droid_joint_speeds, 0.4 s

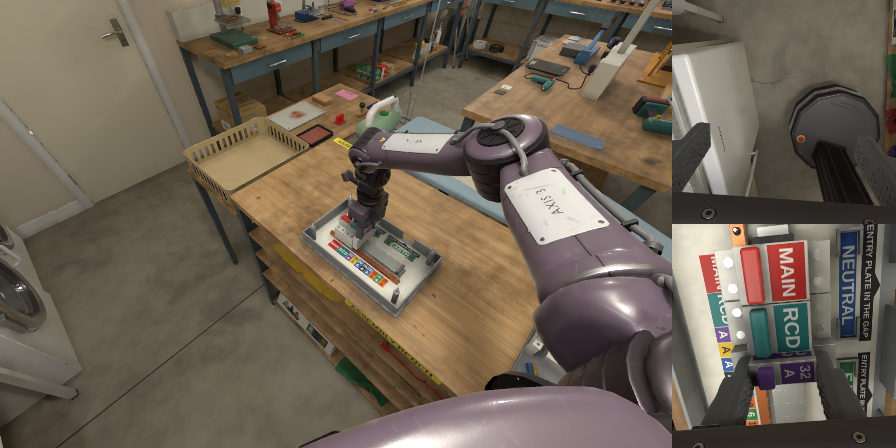R joints 87 28 -122 53 -61 17 -85, 602 -297 953, 0 0 -100, 43 -90 0, 44. L joints 5 128 -8 117 -69 32 132, 367 431 1220, 0 0 -100, 22 -98 0, 110. Torso joints 886. Base. Head -21 49. Camera 129 -27 1594, 61 -23 -75, -35 -94 0

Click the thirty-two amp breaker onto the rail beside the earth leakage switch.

[-0.04, -0.02, 0.00, -0.02, 0.03, -0.01, 0.01, 0.69, 0.00, 0.00, 0.00, 0.00, 0.00, 0.00, 0.00, 0.00, 0.000, 0.000, 0.000, 0.000, 0.00, 0.00]
